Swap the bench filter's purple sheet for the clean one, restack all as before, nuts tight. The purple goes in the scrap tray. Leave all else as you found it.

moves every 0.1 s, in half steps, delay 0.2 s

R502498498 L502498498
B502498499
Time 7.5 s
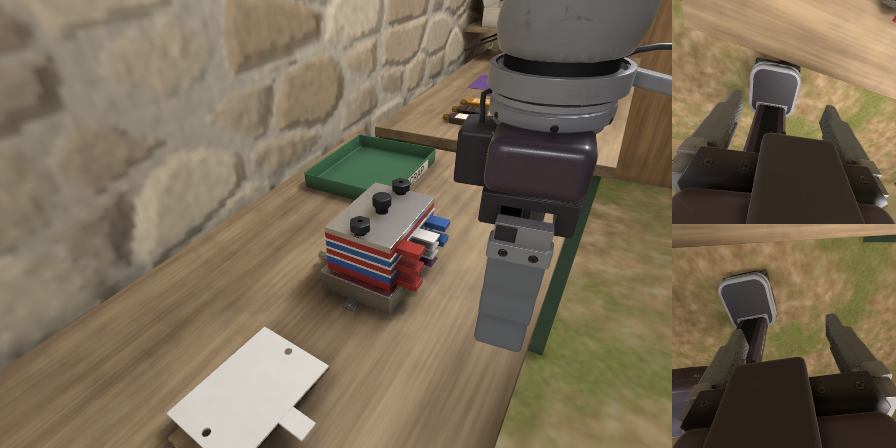C534 R599543364500600500543500590094e630451313 L530555305500600500542500591094e566465257

B509494497
B518488495
B527482493
B535476490
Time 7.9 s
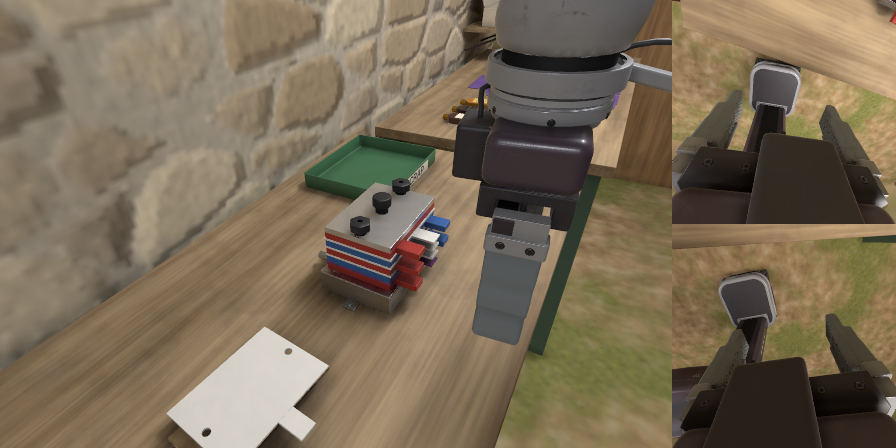C534 R599543366499600501543500590094e630451314 L529555307499600501543500590094e565465259

B543470488
B548466487
B552464486
B555462484
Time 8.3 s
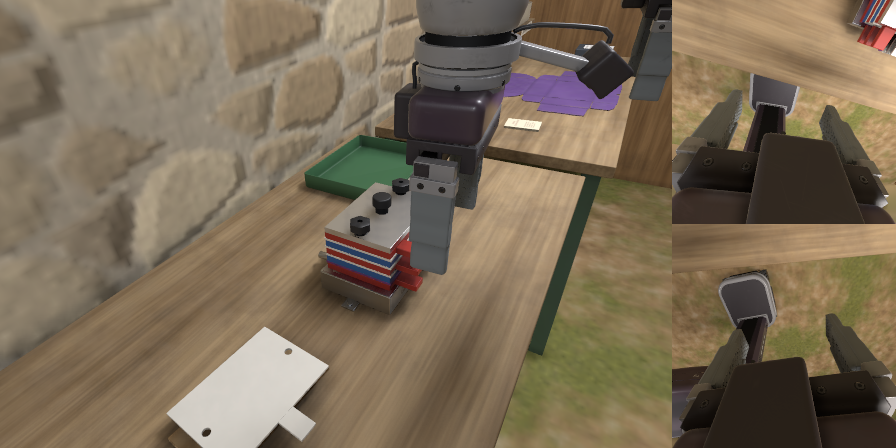C534 R593543384500600501546500589094e623451329 L521555328500600501546500589094e557465275

B556461484
B555461484
B554462484
B551465485
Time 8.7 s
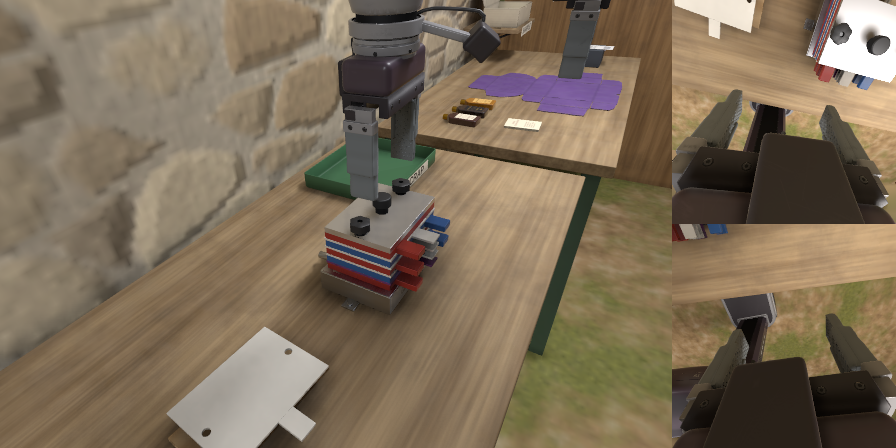C534 R585543411500600500550500587094e612451354 L510555358500600500550500587094e544465303

L502498496 B546469487
B540472489
R501496492 B532477491
B524483493
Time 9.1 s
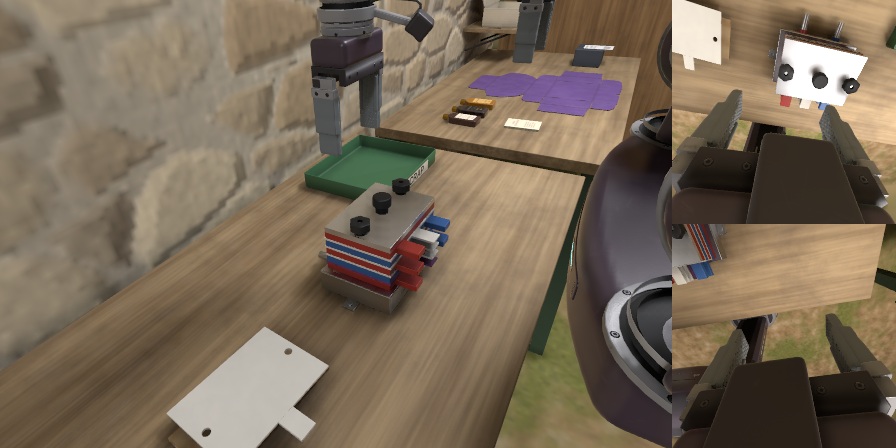C534 R579543435500600500554500584094e604451377 L502555385500600500553500585094e534465329

B515490496
B507496498
hold
hold
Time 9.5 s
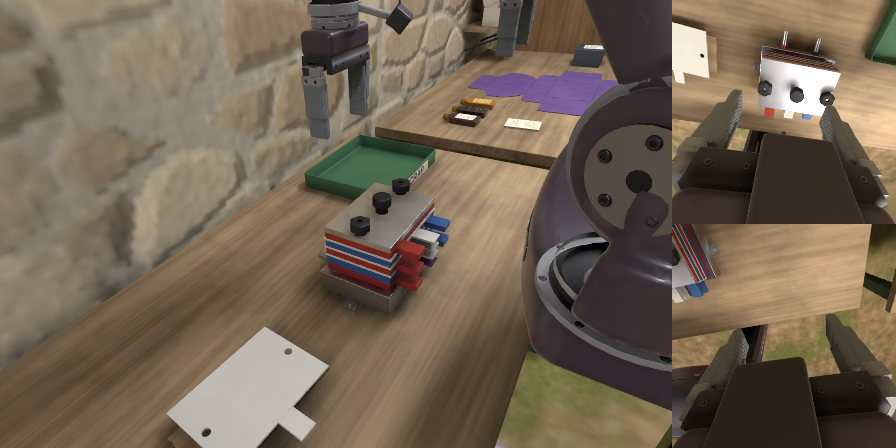C534 R576543446500600500555500583094e600451389 L499555397500600500555500584094e529465343

hold
hold
hold
hold
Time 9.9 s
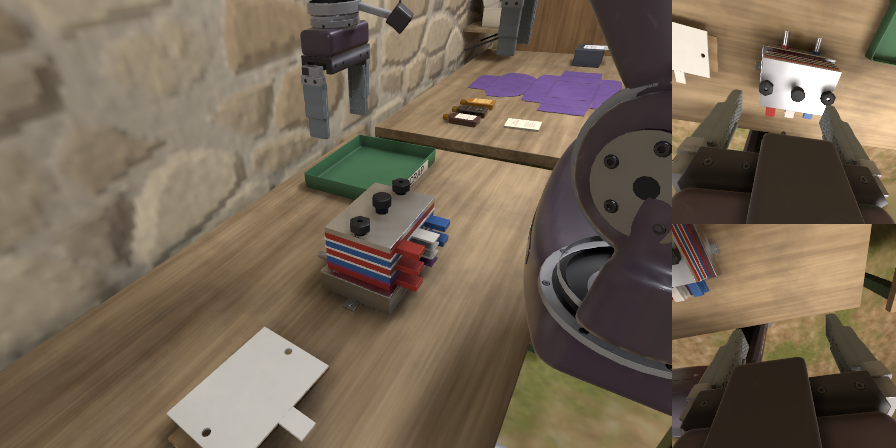C534 R577543444500600501555500583094e600451389 L499555396500600500555500584094e528465343

hold
hold
R487510485500488500460 L502506496500514500460
R468526477500472500460 L502516496500528500460
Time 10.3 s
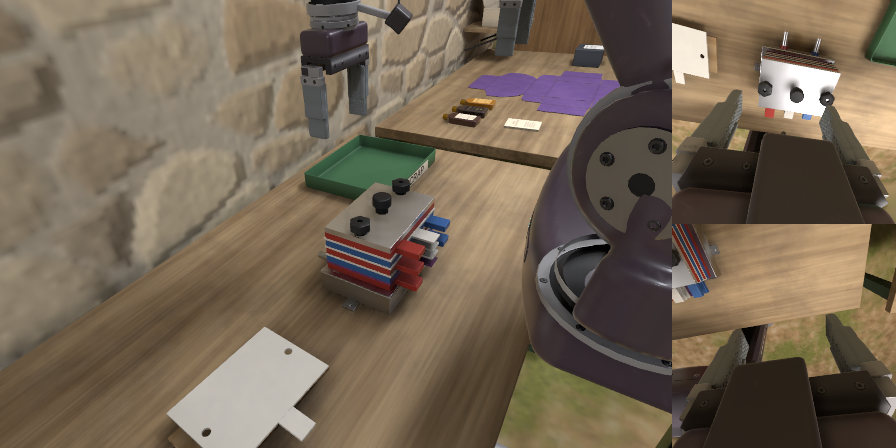C534 R576543445500600500555500583094e600451390 L499555396500600500555500584094e528465343

R449540467500458500464 L501524494500544500460
R436550458500448500500 L503530492500556500489
R429556452500442502500 L503534490502562500500
R425558449500438502500 L503534490500564500500
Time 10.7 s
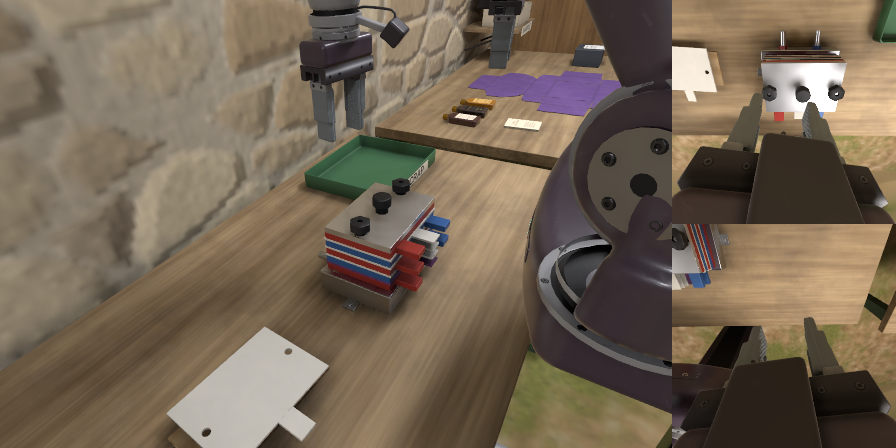C534 R568550440500600500535500594047e598452391 L499559396500600500573500568047e528466344

R425558449500438502500 L503534490500564500500
R427558451498438502500e440518526 L505534489500564500500
R427558451498438502500e432522522 L505532489500566500500
R427558451500440502500e429528517 L505530489500566500500
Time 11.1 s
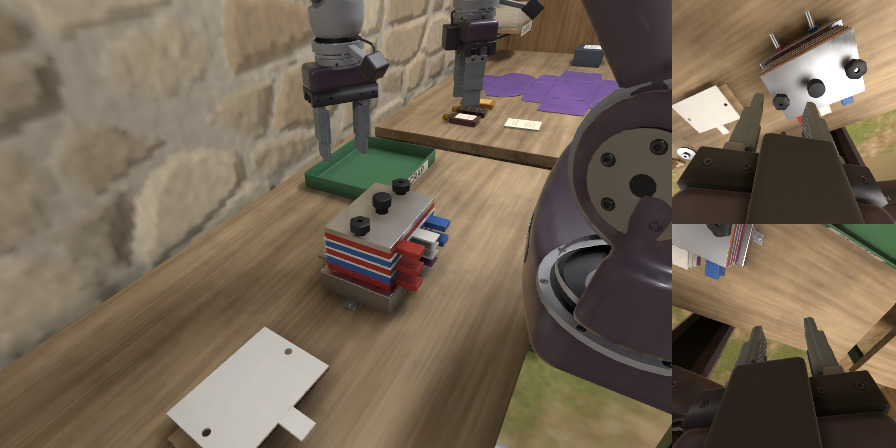C534 R552562431501600500492500600047e588455396 L500567394500600500596500527047e527468346

R433554454500442502500e434532508 L505528486500566498500
R440546459498448502500e440532506 L506526481502560498500
R440548459498466504500e438534502 L513540469502540500500
R438550458e436538498 L522554452
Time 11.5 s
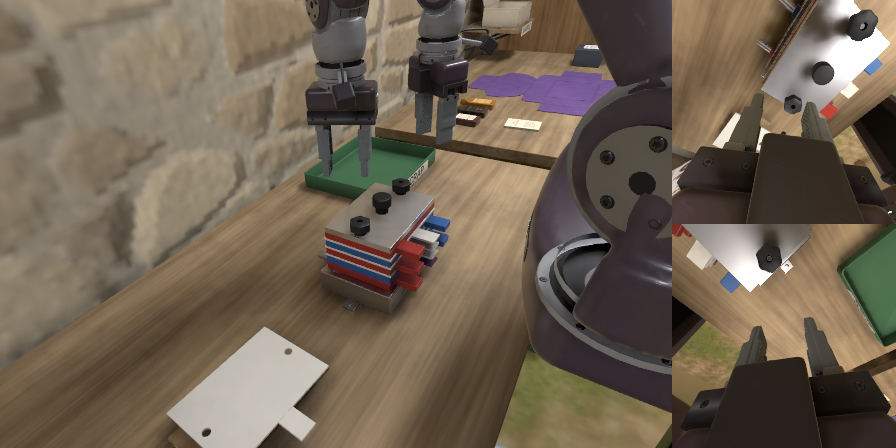C534 R538575421501600500451500587047e574460399 L500574392500600500598499479047e526470348

R448542465500498502500e445534495 L522548452500504500500
R461528473e461524496 L516532460
R481514486 L510514477
R493504495
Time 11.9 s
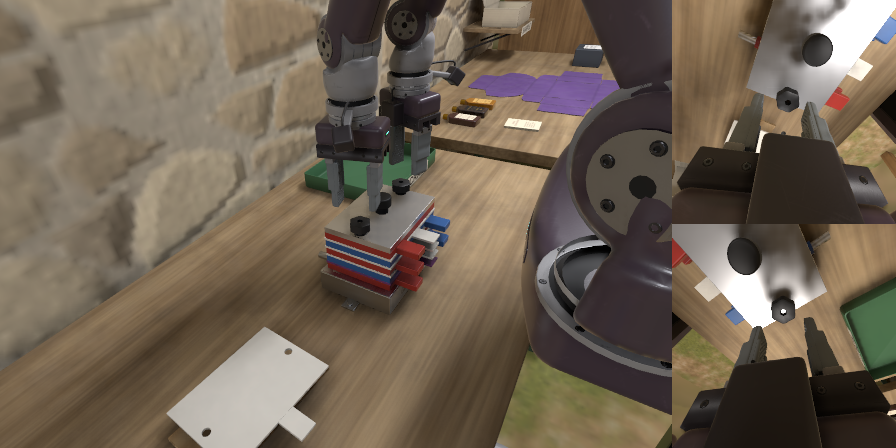C534 R526584414501600500442500582047e561467399 L504584384501600500594500467047e525472348

hold
hold
hold
hold
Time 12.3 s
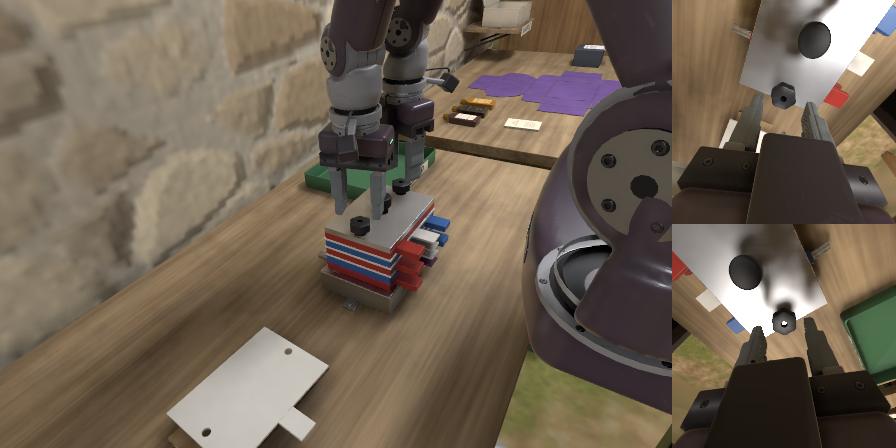C534 R524585413500600500442500582047e558469399 L505585382500600500594500467047e525472347

R502498498
R502496498 L502498498
hold
R502498498
L502498498
hold
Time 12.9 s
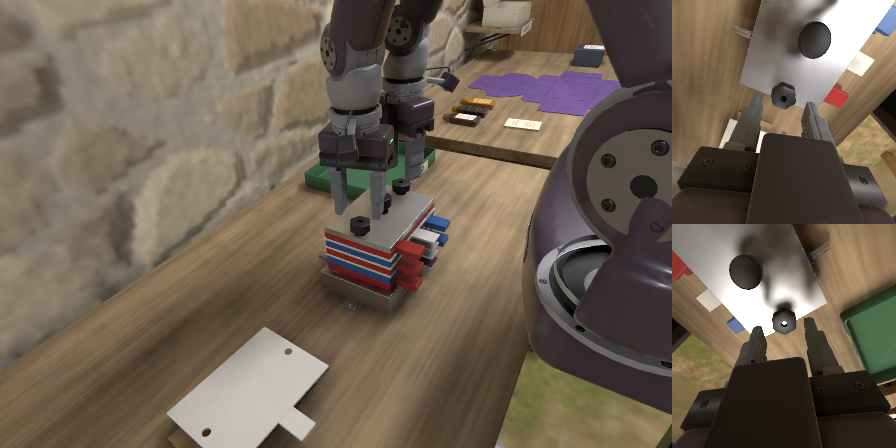C534 R524585413500600500442500582047e558469399 L505585382501600500594500467047e525472347

R502502498500504500500 L502502498500492500500
R502510498500512500500 L502510500500476502500
R502518500500518500500 L502518500500464502500
R502522500500520500500 L502522500500460500500
R502526500500516500500 L500524500500468500500
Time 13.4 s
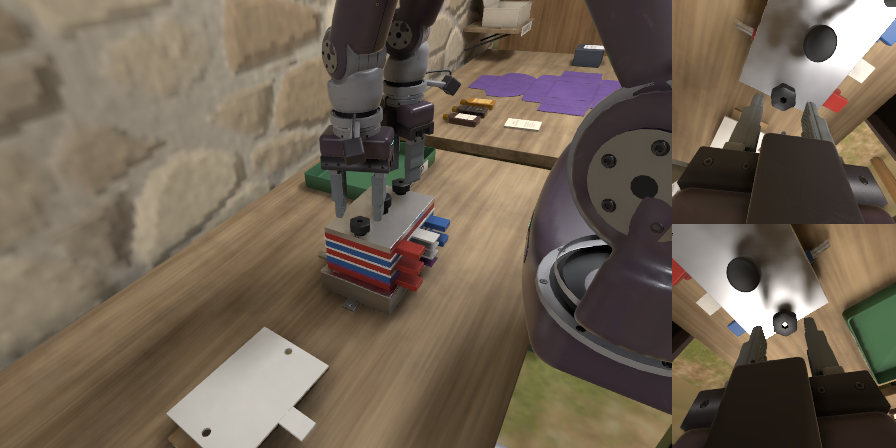C534 R524587413500600500447500585047e558470399 L505587382500600500598500478047e525472348

R502530498 L500528500
R500524498 L502524500
R502512498
hold
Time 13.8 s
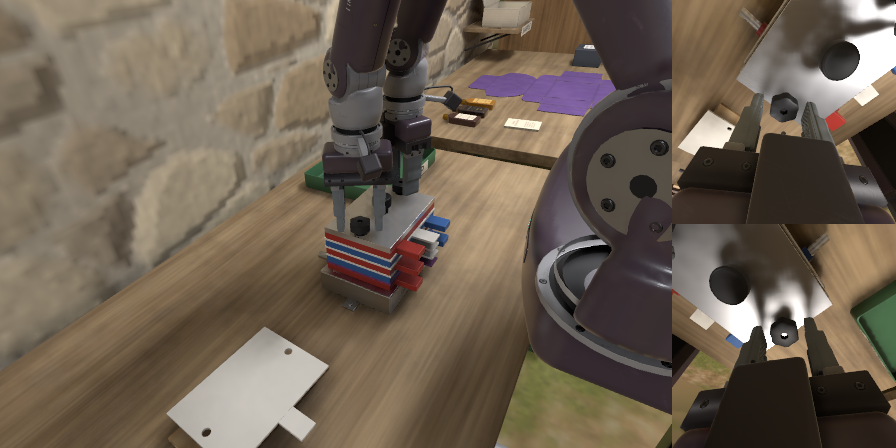C534 R524593413500600500455501589047e554473401 L505592382500600500600500496047e523476351

hold
hold
R500498498502500500460 L500500498500500500460
R500498498500500500460 L500500498500500500460
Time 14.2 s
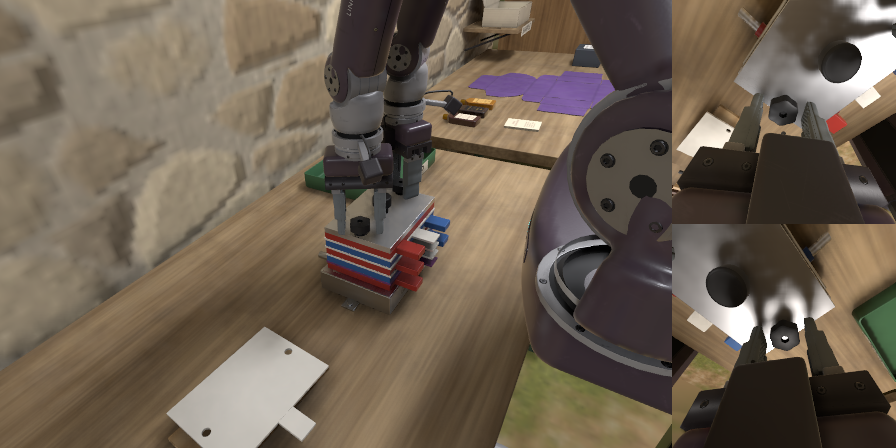C534 R524594413500600500455500589047e553474401 L505593382500600500600500496047e523477351

R500498498500500500460 L502498498500500500460
R502498498500500500490 L502498498500500500490
R502498498500478500490 L502498498500482500490
R502498498500440500490 L502498498500454500490
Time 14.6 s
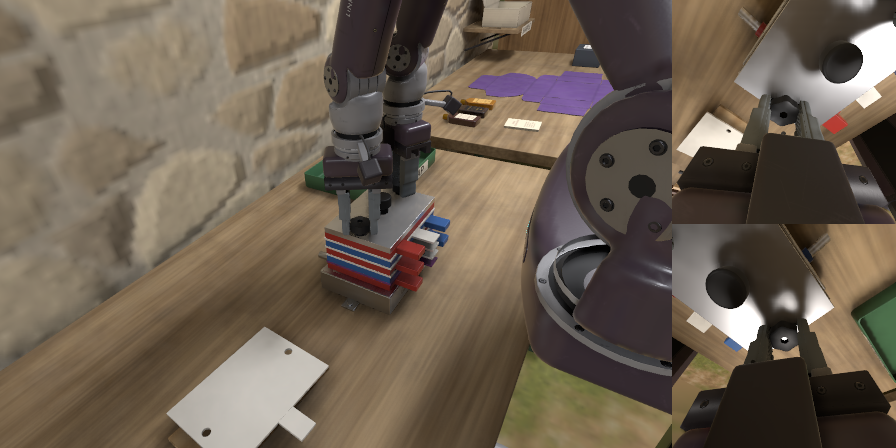C534 R524594413500600500455500589032e553474401 L505593382500600500600500496032e523477351

R502498498500412500500 L502498498500432500500
R502498498498402500500 L502498498500426500500
R502498498498400500500 L502498498500424500500
R502498498498400500500 L500498498500424502500
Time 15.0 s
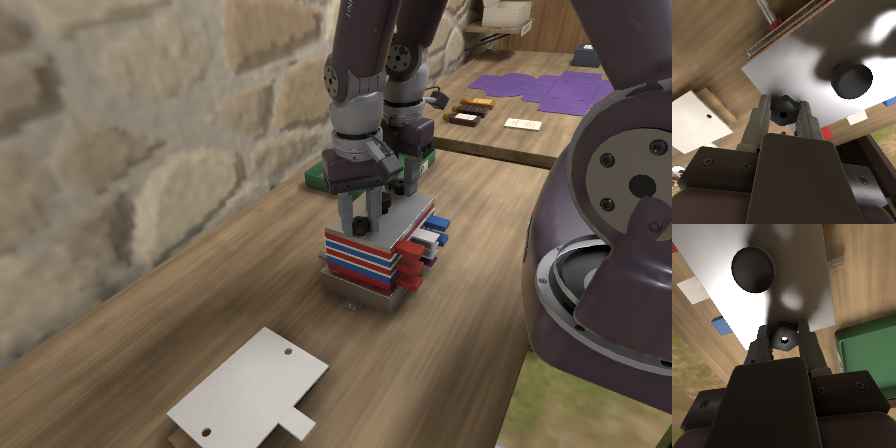C534 R524594413500600500420500560032e553474401 L505593382500600500595500531032e523477351

R502498498500400500500 L500498498500424502500
R502498498500400500500 L500498498500424502500
R502498498498402500500 L500498498500426502500
R502498498498402500500 L500498498498426502500
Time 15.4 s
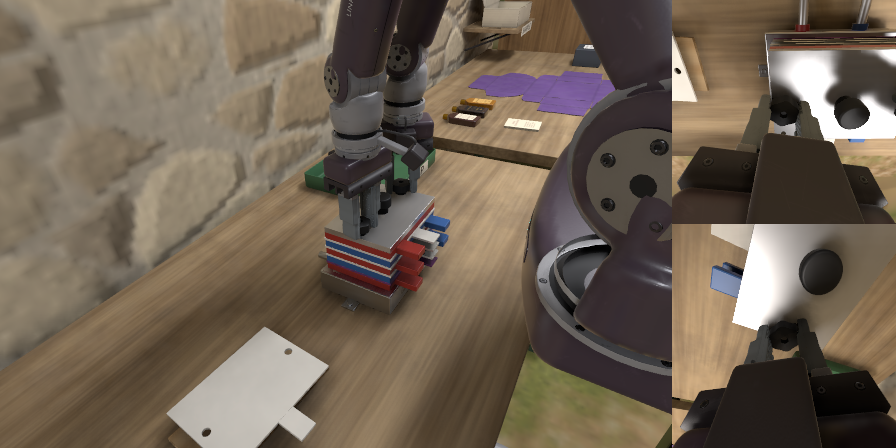C534 R524594413500600500400500491032e554474401 L505593382500600500565500576032e523477351

R502498498500448500512 L500498496498466500512
R502498498500530500500 L500498496500540500500
R502498498500590500500 L500498496500594502500
R502498498500612500500 L500498498500614502500
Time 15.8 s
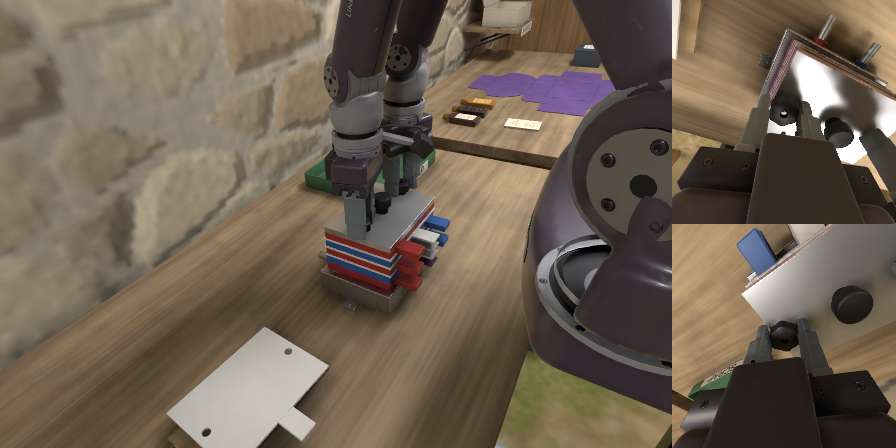C534 R524594413500600500416500446044e554474401 L505593382501600500536500593044e523477351

R502498498502616500500 L502498500500616500500
R502498500502614500500 L502498500500614500500
R502498500500614500500 L502500498500614500500
R502498498500614500500 L500498498500614500500
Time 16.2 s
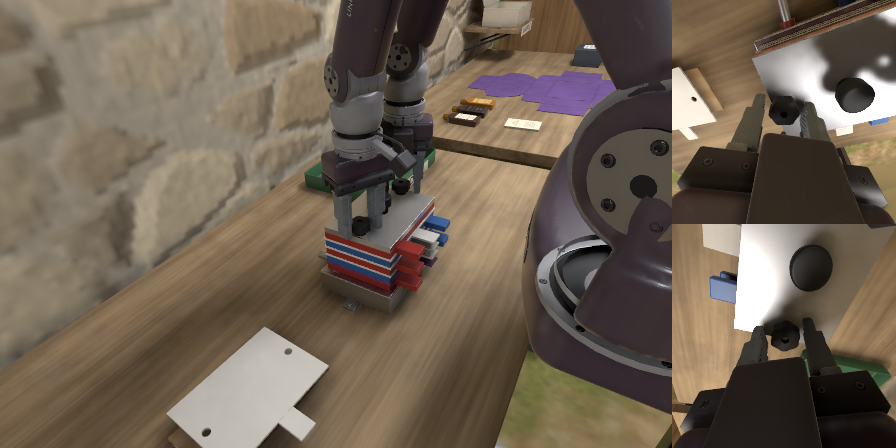C534 R524594413500600500403500524044e554474401 L505593382500600500593500538044e523477351

R500498498500616500500 L500498498500614500500
R500498498502614500500 L502498498500614500500
R502498498502614500500 L502498498500614500500
R502498498500614500500 L502498500500614500500
